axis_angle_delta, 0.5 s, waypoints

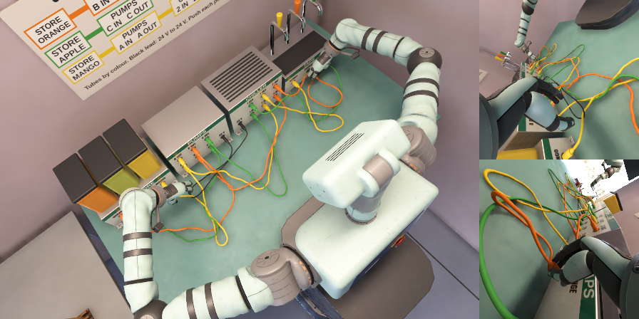R 531 -395 50, 19 0 -98, 3 100 1, 10, tips 13 29 104, 18 50 105, 4 51 105. L 452 296 147, 12 -1 -99, 2 100 -1, 39, tips 12 -13 104, 18 -65 105, 4 -65 105. Base. Camera 49 262 1104, 36 -18 -92, -64 -76 -10

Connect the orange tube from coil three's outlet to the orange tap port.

right position: 1.1 0.0 0.0; gripper: 0.0; thumb: 0.6 3.9 -2.5; index: -0.2 -2.7 -1.4; middle: 0.0 -1.6 -0.8
left position: 0.0 0.0 0.0; rotation: -0.94 0.35 -0.01 0.1; gripper: 3.9; thumb: 0.0 -0.1 0.0; middle: 0.0 0.0 0.0
base: 0.0 0.0 0.0
